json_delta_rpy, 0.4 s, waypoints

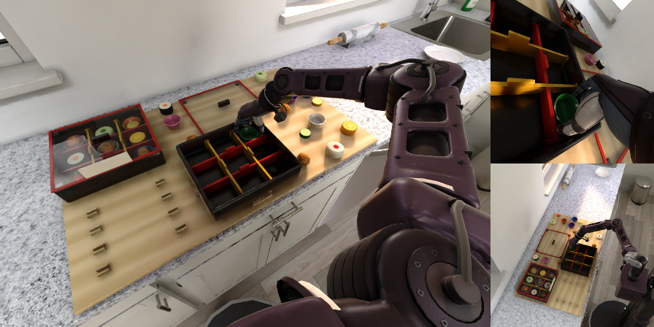R 525 -306 954, 0 0 -100, 70 71 1, 41, tips 13 1 104, 12 73 105, 6 37 56, -8 34 50, -18 34 45. Base. Camera 115 -43 1420, 53 -32 -79, -52 -85 0

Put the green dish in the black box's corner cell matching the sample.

{"arm": {"position": {"x": 0.6, "y": -0.1, "z": 22.0}, "rotation": {"roll": 0.0, "pitch": 0.2, "yaw": 0.0}, "thumb": {"thumb_x": 0.0, "thumb_y": 0.3, "thumb_z": 0.0}, "index": {"index_x": -0.1, "index_y": 2.9, "index_z": 0.0}, "middle": {"middle_x": 0.0, "middle_y": 0.0, "middle_z": 1.0}, "ring": {"ring_x": -0.1, "ring_y": 0.3, "ring_z": 0.2}, "little": {"little_x": 0.2, "little_y": 0.0, "little_z": 0.0}}, "base": {"forward": 0.0, "left": -0.2, "turn_left": 0.0}}
